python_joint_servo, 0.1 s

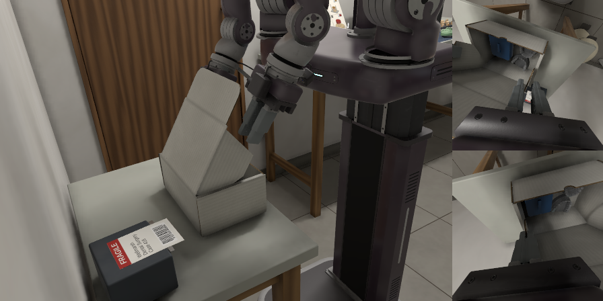R joints -24 0 60 122 17 -35 7, 350 -104 1012, 55 5 -84, -1 100 6, 3. L joints -13 1 42 135 -11 -27 31, 332 104 1044, 44 -20 -88, -5 97 -24, 19. Torso joints 838. Base. Camera 647 672 1346, -37 -81 -46, -89 45 -8
right.servo_j([-0.411, -0.002, 1.044, 2.123, 0.302, -0.603, 0.118])
right.gripper.move(0.003)
left.servo_j([-0.231, 0.025, 0.740, 2.356, -0.198, -0.479, 0.533])
left.gripper.move(0.019)
torso.move(0.838)
base.move(0.000, 0.000, 0.000)

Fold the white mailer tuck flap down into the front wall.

right.servo_j([-0.404, -0.008, 1.048, 2.125, 0.282, -0.605, 0.130])
right.gripper.move(0.004)
left.servo_j([-0.030, 0.148, 0.555, 2.409, -0.740, -0.466, 0.951])
